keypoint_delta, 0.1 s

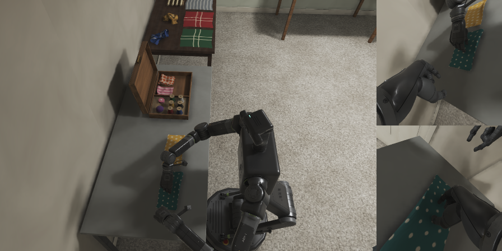R -136 1521 709, 0 100 1, -9 0 -100, 22, tips 15 21 124, 16 72 125, 7 44 74, -10 40 66, -22 39 60. L -140 1385 475, 1 100 1, 66 0 -76, 22, tips 15 -21 124, 15 -73 125, 6 -43 74, -10 -40 66, -21 -39 60. Base. Camera 2336, -1 78 62, 100 2 0

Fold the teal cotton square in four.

R500504500i499501500m500499500r500499500l500500500 L500500500503500496497500503t500501500i499500500m500500500r500500500l500500500 B500500500
